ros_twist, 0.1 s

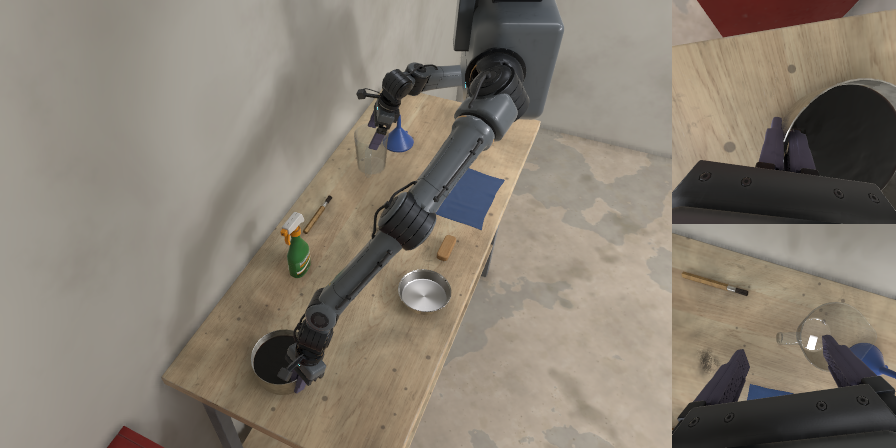R 331 -166 210, 35 -4 -94, 9 -99 7, 94. L 479 629 29, 28 14 -95, 71 -70 10, 9. Base. Camera 249 1311 1361, 10 -68 -73, -99 -10 -5

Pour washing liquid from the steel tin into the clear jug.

right_twist: {linear: {x: 0.000, y: 0.000, z: 0.000}, angular: {x: 0.00, y: 0.00, z: 0.00}}
right_gripper: {position: 0.094}
left_twist: {linear: {x: 0.000, y: 0.000, z: 0.000}, angular: {x: 0.00, y: 0.00, z: 0.00}}
left_gripper: {position: 0.000}
cmd_vel: {linear: {x: 0.000, y: 0.000}, angular: {z: 0.00}}
